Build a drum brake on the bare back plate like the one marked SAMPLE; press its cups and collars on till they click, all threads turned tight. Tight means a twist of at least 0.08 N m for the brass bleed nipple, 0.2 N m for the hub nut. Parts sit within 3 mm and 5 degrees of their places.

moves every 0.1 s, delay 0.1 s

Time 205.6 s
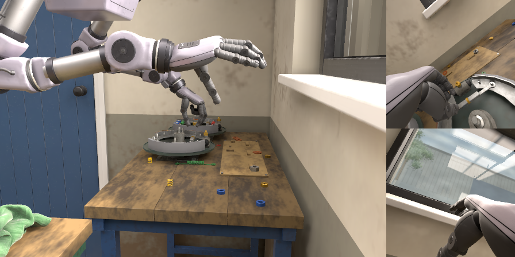C511 R523510428572567518569432475096t515488623i526605624m505606625r484606622l460602603e393506438 L501558577499600499401499511019t514470624i522436625m505437625r489460566l473462559e400491594

hold
hold
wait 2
Lt500505502i500494502m500503498
Lt500517503i502481503m500514486
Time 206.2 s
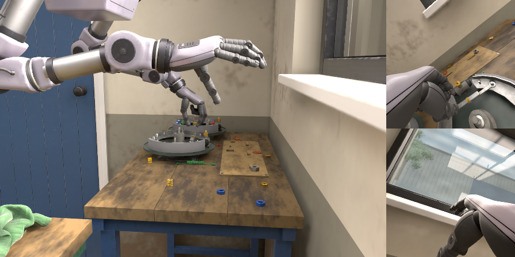C511 R523510428572567518569432475096t515488623i526605624m505606625r484606622l460602603e393506438 L501558577499600499401499511019t514470624i522436625m505437625r489460566l473462559e400491595

Lt500531501i503469501m500518469
Lt501534497i503468497m500514459
Lt501525496m500505467
Lm500500484
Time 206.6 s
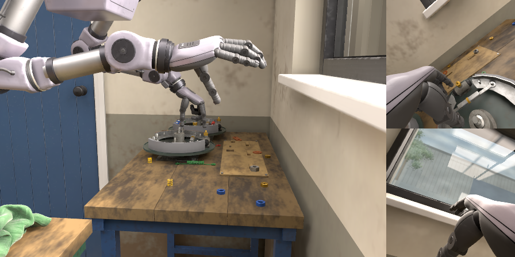C511 R523510428572567518569432475096t515488623i526605624m505606625r484606622l460602603e393506438 L501558577499600499401499511055t515500626i525404627m505456592r489460566l473462559e400491595

Lm500500494
hold
hold
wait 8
L504502504502512503500t500493501i500506501
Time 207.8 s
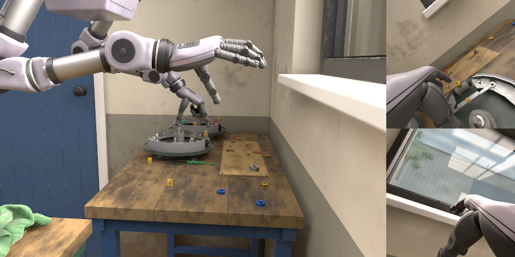C511 R523510428572567518569432475096t515488623i526605624m505606625r484606622l460602603e393506438 L501558577499600499401499511072t515513623i526396625m505457575r489460566l473462559e400491595

L508503508504523507500t500489501i499509501
L515503515505529508500t500488501i499511501
L518504517504529508500t500489500i499510500
L520505520504528509500t500489500i499510500
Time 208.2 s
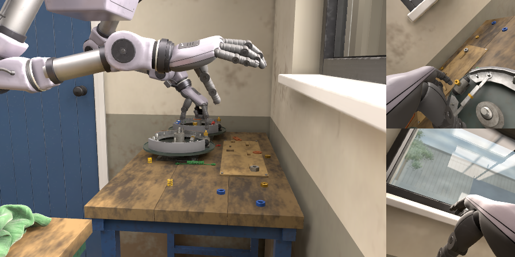C511 R523510428572567518569432475096t515488623i526605624m505606625r484606622l460602603e393506438 L505559581491599507410490541054t515500624i525407626m505457575r489460566l473462559e415486615

L523507524505528509500t500489500i499510500
L525508526505528508500t500489500i499510500
L525509527504528508500t500489500i499511500
L526509528504529509500t500490500i499511500
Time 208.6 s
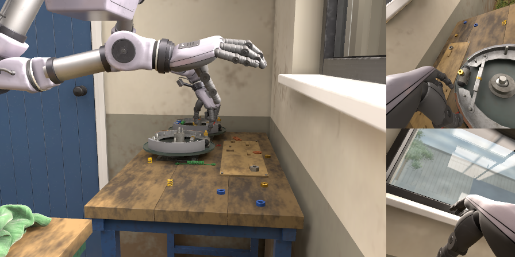C511 R523510428572567518569432475096t515488623i526605624m505606625r484606622l460602603e393506438 L514562592484597519435476572033t515487624i523420626m505457575r489460566l473462559e435486623

L526510528505529509500t500492500i499511500
L524510525505529508500t499493500i499506500
L523511524505529508500t499492500i499506500
L520511521505528508500t500497499i499507498m500500499
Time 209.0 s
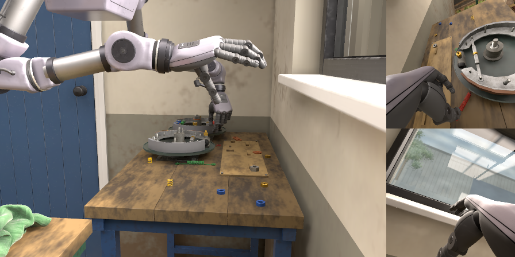C511 R523510428572567518569432475096t515488623i526605624m505606625r484606622l460602603e393506438 L523566603483594530468466588018t515477624i522432626m505457575r489460566l473462559e448496616

L516511518505528509500t502481495i498523492m500500497r500500498l500500498
L512512514505529509500t500499500i500501500m500500499r500500501l500500501
L508511510505526508500t500498500i500500501r500500501l500500501
L503508504504516505500t499506502i501490503m500500502r500500501
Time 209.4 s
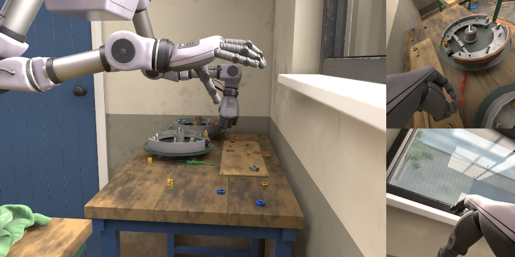C511 R523510428572567518569432475096t515488623i526605624m505606625r484606622l460602603e393506438 L531570611487590541509460591000t516464622i521447622m505457573r489460565l473462558e465505603

L500504501m500500501
Li500496501
hold
L500502501
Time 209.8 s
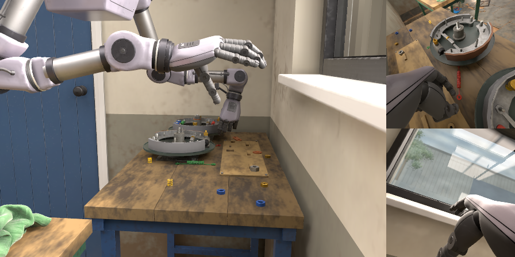C511 R523510428572567518569432475096t515488623i526605624m505606625r484606622l460602603e393506438 L532572612489588546524458587009t515470624i522437625m505457574r489460566l473462560e469508597

L499511503
L498520506
L498523506
L499520506
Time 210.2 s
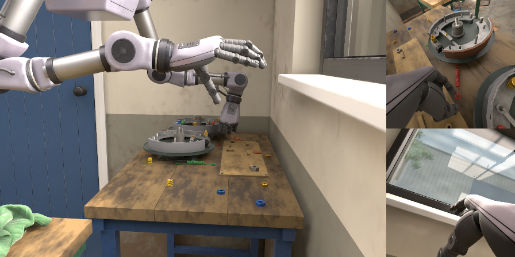C511 R523510428572567518569432475096t515488623i526605624m505606625r484606622l460602603e393506438 L531578614488588546524457587009t515470624i522437625m505457574r489460566l473462560e470508595

L499515505
L499512504
hold
L500502500
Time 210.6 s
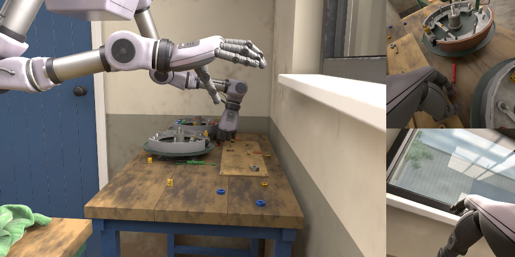C511 R523510428572567518569432475096t515488623i526605624m505606625r484606622l460602603e393506438 L531583616489588546524457587008t515470624i522438625m505457574r489460566l473462560e472509594

Li500497501
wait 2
L499502500i500496501
L500502501
L500502503i500495501
L501502506
L501502507
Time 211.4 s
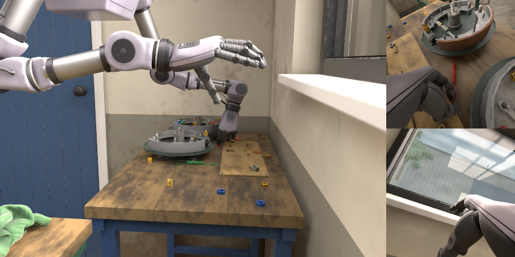C511 R523510428572567518569432475096t515488623i526605624m505606625r484606622l460602603e393506438 L531583616489588546524458587008t515470624i522438625m505457574r489460566l473462560e473508594

L502502508i500495502
L502502509i500494502
L502502510
L502503512
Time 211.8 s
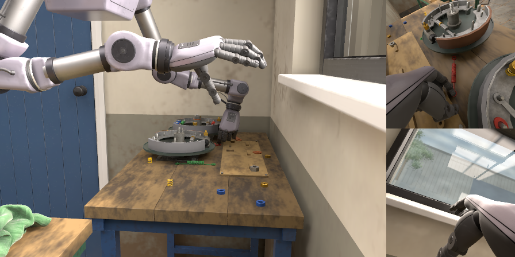C511 R523510428572567518569432475096t515488623i526605624m505606625r484606622l460602603e393506438 L532583619488588546524458587008t515470624i522438625m505457574r489460566l473462560e474508595

L502503512
L501503513
L499503513i500494501
L498503510
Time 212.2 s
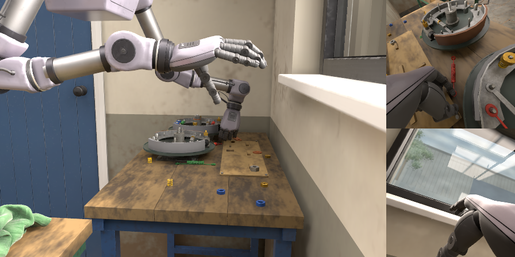C511 R523510428572567518569432475096t515488623i526605624m505606625r484606622l460602603e393506438 L533583624489588546524458588009t515470624i522437625m505457574r489460566l473462560e477506597

hold
Li500494502
hold
L498500501
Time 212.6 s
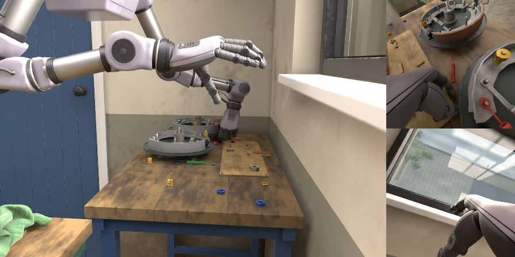C511 R523510428572567518569432475096t515488623i526605624m505606625r484606622l460602603e393506438 L533583625489588546524458587009t515470624i522437625m505457574r489460566l473462560e477505597

L498490500i500493502
L499479499
L500481499i500501499
Li499505498
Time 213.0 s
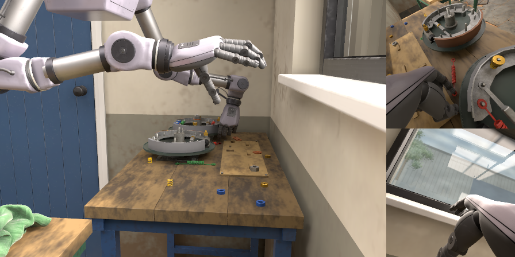C511 R523510428572567518569432475096t515488623i526605624m505606625r484606622l460602603e393506438 L533577625489588546524457587012t515471624i522431627m505457574r489460566l473462560e474505600

L500499499
hold
L499499499499501500500t500503500i500498500
L492493492491506499500t500507500i500495500
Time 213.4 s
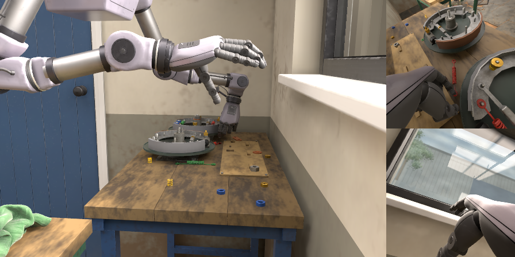C511 R523510428572567518569432475096t515488623i526605624m505606625r484606622l460602603e393506438 L533577625489588546524458587010t515471624i522435625m505457574r489460566l473462560e474505600

L485487485482512499500t501509500i501491500
L480484482478516499500t500511500i501490500
L481484481477517499500t500511500i501489500
L482487480476517499500t500511500i501490500
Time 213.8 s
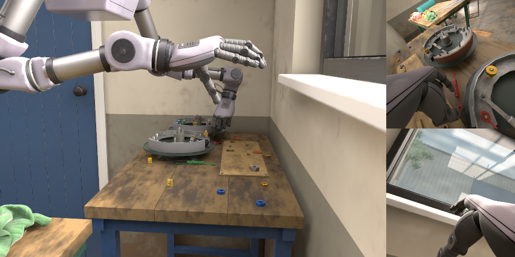C511 R523510428572567518569432475096t515488623i526605624m505606625r484606622l460602603e393506438 L526571617498598522541481589029t515484624i523423626m505457574r489460566l473462560e466500610

L484491482477515499500t500511500i501490500
L490495489485509499500t500509500i501492500
Lt500505500
hold
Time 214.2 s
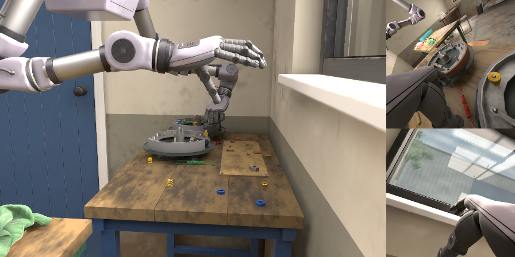C511 R523510428572567518569432475096t515488623i526605624m505606625r484606622l460602603e393506438 L522569611501600501554499584045t515495624i524413626m505457574r489460566l473462560e463497614

L500500500
L500504500
L499523500
L499540499
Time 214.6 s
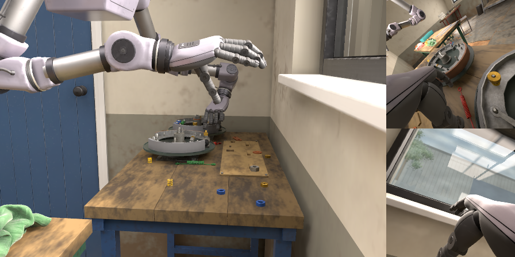C511 R523510428572567518569432475096t515488623i526605624m505606625r484606622l460602603e393506438 L522570611501600500554499584047t515496624i524412626m505457574r489460566l473462560e464497614

L498540497
L499528498500501500500
L500513501
hold
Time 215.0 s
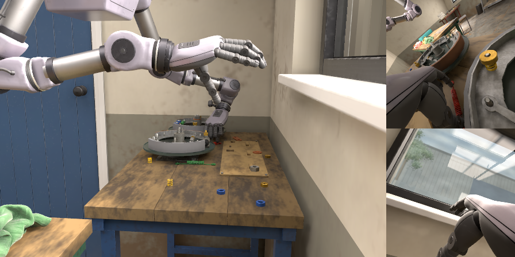C511 R523510428572567518569432475096t515488623i526605624m505606625r484606622l460602603e393506438 L521584611500600500554500584047t515496624i524412626m505457574r489460566l473462560e469503604

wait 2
Lt500496500i499504500
Lt500495500i499506500
Lt500495500
Lt500496500i499506500
Lt500496500i499506500
hold
Lt500501500i499506500
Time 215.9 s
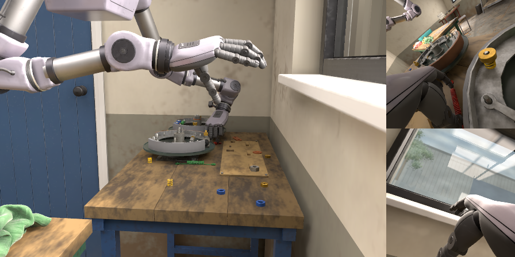C511 R523510428572567518569432475096t515488623i526605624m505606625r484606622l460602603e393506438 L521584611500600500554500584040t515492624i524417625m505457574r489460566l473462560e470503604

hold
Li499505500
Lt501500500i500505500
Lt501500500
Li500505500
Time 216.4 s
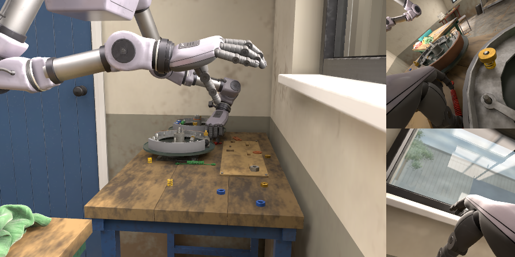C511 R523510428572567518569432475096t515488623i526605624m505606625r484606622l460602603e393506438 L521584611500600500554500584041t515495624i523420625m505457574r489460566l473462560e470503604

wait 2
Li499505500
hold
Li499505500
Lt500499500
Li499505500
hold
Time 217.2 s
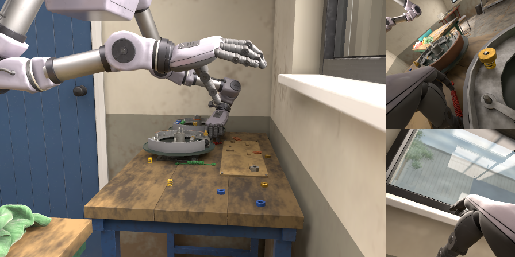C511 R523510428572567518569432475096t515488623i526605624m505606625r484606622l460602603e393506438 L521584611500600499554501584042t515497624i523425626m505457574r489460566l473462560e470503604

Li499505500
Li499506500
hold
Li499507500
L500503500t501494501i500505499
Lt501487500i499511497m500500498r500500498l500500498
Lt501480500i499518496m500500497r500500497
Lt501479499i498519495m500500497r500500497l500500497
L500494500502499499500m500500497r500500497
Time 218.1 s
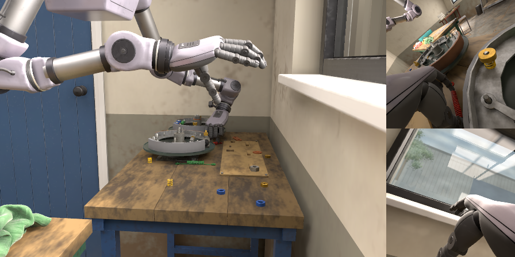C511 R523510428572567518569432475096t515488623i526605624m505606625r484606622l460602603e393506438 L521584611500600499554501584039t514495624i523426626m505457571r489460564l473462557e470503604

L500479500505499499500m500500497r500500497l500500498
L499464499510497497500m500500497r500500497l500500498
L497454496517494494500
L494452489520491492500t504481499m500500497r500499497l500499498
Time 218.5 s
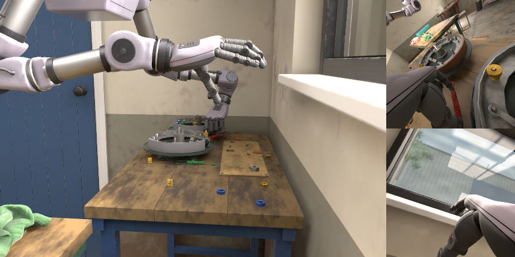C511 R523510428572567518569432475096t515488623i526605624m505606625r484606622l460602603e393506438 L521574611503599510552490585039t513495624i523426626m505457568r489460560l473462555e464501609

L489455473515487492500
L485463457507484492500m500500497r500499498l500499498
L481475444498483495500
L479489440491483498500m500499498r500499498l500499498
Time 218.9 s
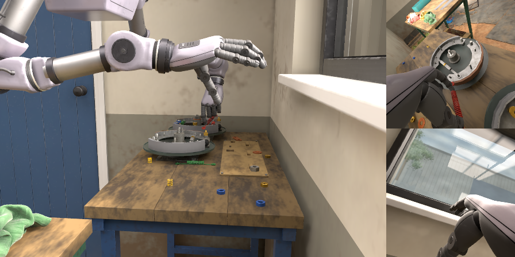C511 R523510428572567518569432475096t515488623i526605624m505606625r484606622l460602603e393506438 L517557599510595530532469589039t514495624i523426626m505456565r488459557l473461553e448490622

L480501440486482501500
L482510445482481502500
L487521459482482503500
L492527476484485503500
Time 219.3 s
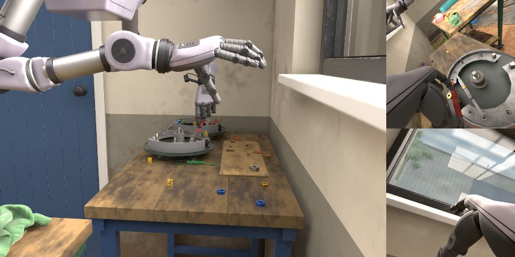C511 R523510428572567518569432475096t515488623i526605624m505606625r484606622l460602603e393506438 L508559573502600509505491599039t514495624i523426626m505455563r488458556l472460551e435495615

L497520490490492502500
hold
L501501501
L500501501500500500500
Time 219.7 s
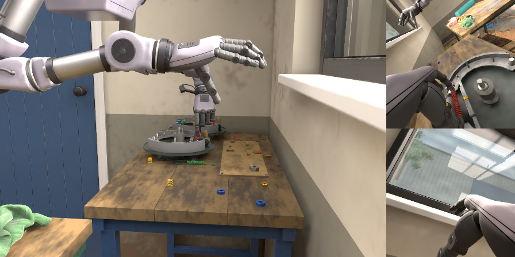C511 R523510428572567518569432475096t515488623i526605624m505606625r484606622l460602603e393506438 L507564570500600501498499600039t514495624i523426626m505455563r488458556l472460551e434497613

L500501500
L500501498
L501502497500501499500
L500503496499502499500
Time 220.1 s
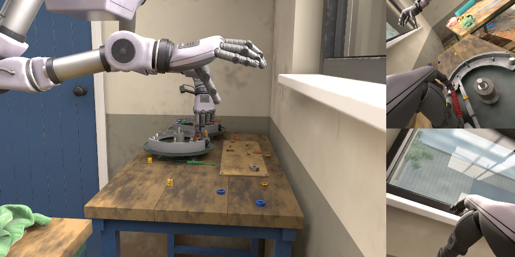C511 R523510428572567518569432475096t515488623i526605624m505606625r484606622l460602603e393506438 L507565570500600500499500600039t514495624i523426626m505455563r488458556l472460551e434498611

L500504497
L500504499
L500504500
L500505500
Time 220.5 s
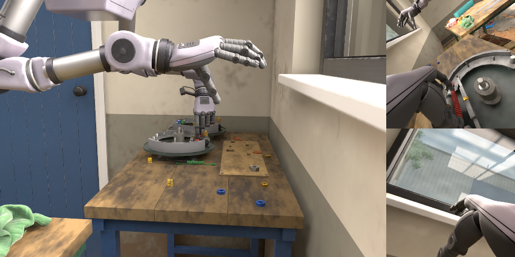C511 R523510428572567518569432475096t515488623i526605624m505606625r484606622l460602603e393506438 L507566569501600500500500600039t514495624i523426626m505455563r488458556l472460551e433499610

L500505500
L500505500
L500504501
L500503500
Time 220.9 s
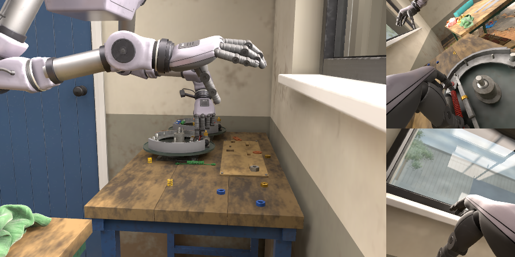C511 R523510428572567518569432475096t515488623i526605624m505606625r484606622l460602603e393506438 L507568569501600500500500600039t514495624i523426626m505455563r488458556l472460551e433501608

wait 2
Lt502482499i498518496r500499500
Lt501491500i499508498
Lt501500500i500499500r500501500
Lt500501500r500501500
hold
Lt500501500i500499500
Lt500501500
Lt500504500i500494500m500500501r500500501l500500501
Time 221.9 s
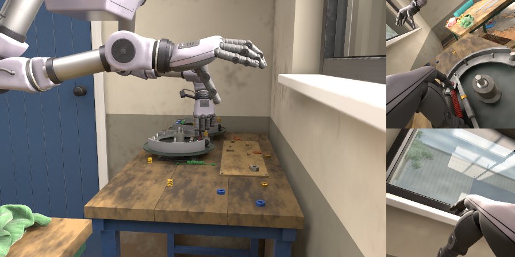C511 R523510428572567518569432475096t515488623i526605624m505606625r484606622l460602603e393506438 L507569569501600499500501600043t514498624i523424626m505455563r488458556l472460551e433501607

Lt500502500i501490500m500501505r500501505l500501504
Lt500500501i501487500m500500506r500502506l500501504
L500500500t501497500i501490499m500500506r500502506l500501505
Lt501497500i501494499m500500506r500500505l500501504
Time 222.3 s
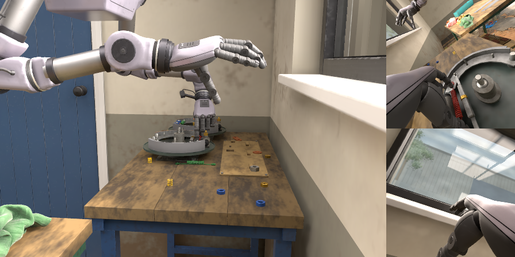C511 R523510428572567518569432475096t515488623i526605624m505606625r484606622l460602603e393506438 L507569569501600500500500600050t514499624i524413626m505456569r489460561l473461555e433501607

Lt500497500r500500504l500501503
L500492500t500497500i500498500l500501502
L500478500t500497500m500500501
L500477500t500497500i500502501
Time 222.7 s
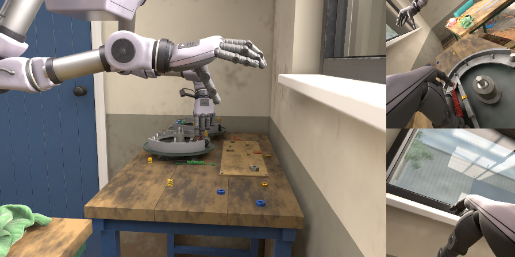C511 R523510428572567518569432475096t515488623i526605624m505606625r484606622l460602603e393506438 L507567569501600500500500600048t515495624i524410625m505456574r489460566l473463559e433500608

L500488500i500504501
L500498499
Li500502500
Li500501500
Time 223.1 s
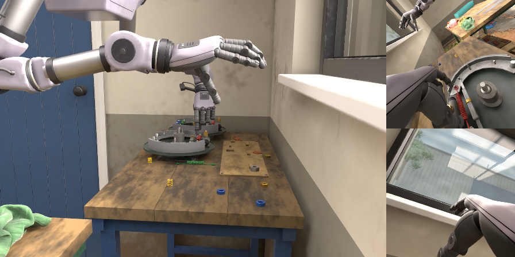C511 R523510428572567518569432475096t515488623i526605624m505606625r484606622l460602603e393506438 L507562569501600500500500600044t515493624i524413626m505456574r489460566l473463559e434496613

hold
L504498498501498499500i500501500
L518491492502491498500t500496500i499505500
L534486484502484497500t500492500i499508500
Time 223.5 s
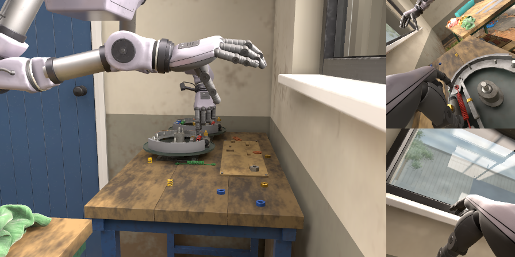C511 R523510428572567518569432475096t515488623i526605624m505606625r484606622l460602603e393506438 L510560568502600501495499600042t515492624i524415626m505456574r489460566l473463559e434498612

L545489478502479498500t500490500i499510500
L551496475501477498500t500491500i499510500
L552502474500477499500t500492500i499510500
L552505475500478500500t500492500i499506500
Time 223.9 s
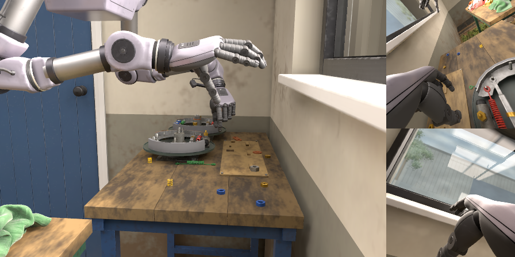C511 R523510428572567518569432475096t515488623i526605624m505606625r484606622l460602603e393506438 L530558558503600503464498593024t515481624i523428626m505456574r489460566l473463559e443513590

L551509476499480501500t500495500
L550515477499482501500t501489498i499515496m500500499r500500499l500500499
L543523481499485501500t500501500i500503500m500500501r500499500l500500501
L533527485499489501500t500499500m500500501
